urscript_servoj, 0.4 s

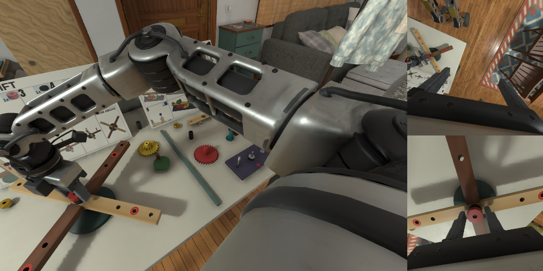R joints 96 2 -115 71 -76 69 122, 479 23 90, 0 0 -100, -84 -54 0, 43. L joints -4 144 18 67 140 -115 0, 340 406 547, 0 0 -100, 0 100 0, 110. Torso joints 423. Base. Head -45 44. Camera 98 -58 500, 51 -51 -69, -71 -71 0
servoj([1.6698, 0.0326, -2.0027, 1.2377, -1.3249, 1.2049, 2.1371]) # right
rq_move(156) # right
servoj([-0.0674, 2.5100, 0.3176, 1.1678, 2.4447, -2.0100, 0.0022]) # left
rq_move(0) # left
set_torso([0.423])
set_base([0.000, 0.000, 0.0000])
set_head([-0.7842, 0.7622])

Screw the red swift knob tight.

servoj([1.6343, 0.0468, -1.9486, 1.2367, -1.3800, 1.2409, 1.3093]) # right
set_base([0.000, 0.000, 0.0001])
set_head([-0.7813, 0.7616])
